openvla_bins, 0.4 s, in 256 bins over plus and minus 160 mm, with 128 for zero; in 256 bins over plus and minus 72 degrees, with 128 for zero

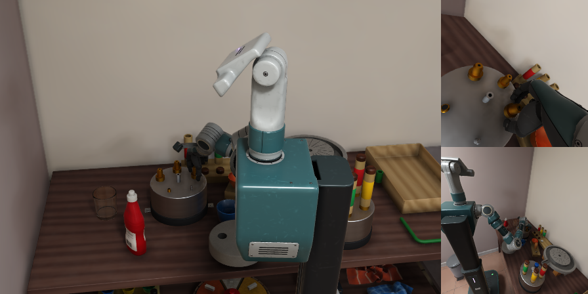R -87 89 1930, -1 86 51, -36 -48 80, 43, tips 16 17 124, 24 75 125, 6 75 125, -10 40 64, -22 40 58. Base. Camera 2010, 1 -86 -51

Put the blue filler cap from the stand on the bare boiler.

128 122 125 128 128 128 109 128 128 128 128 128 128 128 128 128 128 128 129 128 128 129 128 128 128
